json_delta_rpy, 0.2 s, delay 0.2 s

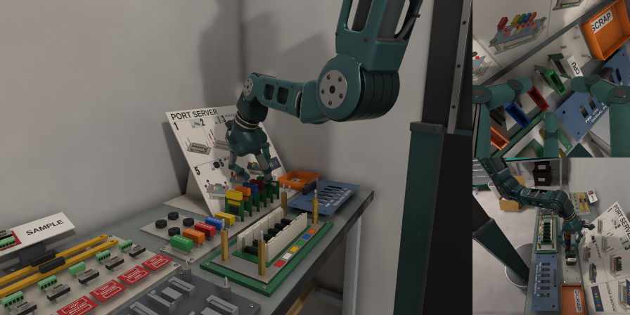R 71 -445 98, -42 -26 -87, -83 50 25, 55, tips 0 -36 152, 31 18 152, -31 18 152. Base. Camera 415 270 320, -35 -91 -22, -93 37 -3

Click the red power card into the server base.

{"arm": {"position": {"x": 0.0, "y": 0.1, "z": -2.0}, "grip": 0.21, "thumb": {"thumb_x": 0.0, "thumb_y": 7.7, "thumb_z": 0.0}, "index": {"index_x": -6.8, "index_y": -4.2, "index_z": 0.0}, "middle": {"middle_x": 6.8, "middle_y": -4.2, "middle_z": 0.0}}}
